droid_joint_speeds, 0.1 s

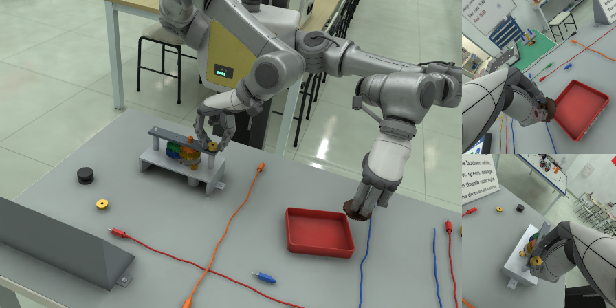R joints 129 11 -108 71 130 -105 165, 596 65 123, 0 0 -100, -12 -99 0, 17, tips 16 33 134, 26 66 136, 7 66 135, -11 47 60. L joints 67 83 -50 108 78 -71 38, 673 403 128, 0 0 -100, -100 10 0, 9, tips 16 -36 134, 26 -63 136, 7 -61 136, -11 -46 63. Torso joints 494. Camera 1286 244 648, -78 -15 -61, -27 96 11

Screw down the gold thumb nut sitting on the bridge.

[0.15, 0.21, -0.02, 0.65, -0.46, 0.47, -0.69, 0.82, 0.000, 0.000, 0.000, 0.000, 0.000, 0.000, 0.000, 0.000, 0.000, 0.000, 0.000, 0.000, 0.01, 0.00, 0.00, 0.00, 0.00, -0.01, 0.00, 1.00, 0.000, 0.000, 0.000, 0.000, 0.000, 0.000, 0.000, 0.000, 0.000, 0.000, 0.000, 0.000, -0.003]
